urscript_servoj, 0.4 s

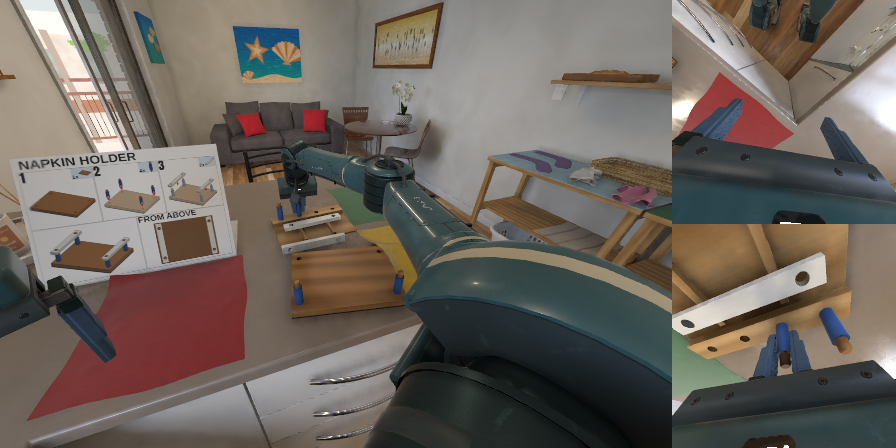R joints 88 45 -90 41 -100 71 -149, 640 -516 948, 29 -19 -94, 55 84 0, 17. L joints 108 23 -81 109 111 -99 89, 350 40 1104, 0 0 -100, 0 100 0, 110. Torso joints 386. Base. Head -49 33. Camera 88 -67 1335, 55 -64 -54, -76 -65 0
servoj([1.5401, 0.7874, -1.5795, 0.7111, -1.7372, 1.2318, -2.6063]) # right
rq_move(217) # right
servoj([1.8877, 0.4082, -1.4090, 1.9062, 1.9456, -1.7365, 1.5554]) # left
rq_move(0) # left
set_torso([0.386])
set_base([0.000, 0.000, 0.0000])
set_head([-0.8566, 0.5697])

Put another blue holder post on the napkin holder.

servoj([1.5974, 0.8218, -1.5803, 0.7735, -1.7498, 1.2945, -2.5745]) # right
rq_move(254) # right
set_base([0.000, 0.000, 0.0001])
